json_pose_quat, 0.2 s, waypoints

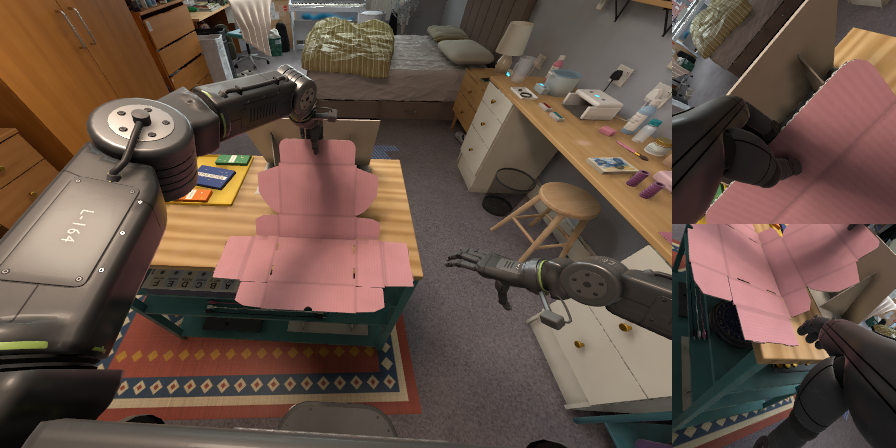R 399 -295 893, 7 8 -99, 67 74 11, 81, tips 13 -31 89, 18 110 90, 3 111 90, -10 111 88, -26 105 69. L 721 87 1026, -8 1 -100, -99 13 8, 0, tips 14 -34 105, 20 -45 106, 4 -44 105, -10 -43 102, -23 -47 91. Base. Camera 131 2 1400, 65 3 -76, 5 -100 0
{"right": {"position": [0.399, -0.295, 0.893], "rotation": [0.018, 0.359, 0.932, 0.050], "gripper": 0.081, "thumb": [0.013, -0.031, 0.089], "index": [0.018, 0.110, 0.090], "middle": [0.003, 0.111, 0.090], "ring": [-0.010, 0.111, 0.088], "little": [-0.026, 0.105, 0.069]}, "left": {"position": [0.721, 0.087, 1.026], "rotation": [0.025, 0.657, -0.753, -0.029], "gripper": 0.000, "thumb": [0.014, -0.034, 0.105], "index": [0.020, -0.045, 0.106], "middle": [0.004, -0.044, 0.105], "ring": [-0.010, -0.043, 0.102], "little": [-0.023, -0.047, 0.091]}, "base": [0.000, 0.000, 0.000]}

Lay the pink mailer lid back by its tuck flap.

{"right": {"thumb": [0.013, -0.032, 0.089], "index": [0.018, 0.111, 0.090], "middle": [0.003, 0.110, 0.090], "ring": [-0.011, 0.111, 0.088]}, "left": {"position": [0.721, 0.089, 1.026], "rotation": [0.023, 0.657, -0.753, -0.028], "thumb": [0.010, -0.057, 0.094], "index": [0.016, -0.029, 0.099], "middle": [0.004, -0.041, 0.103], "ring": [-0.010, -0.038, 0.100]}}
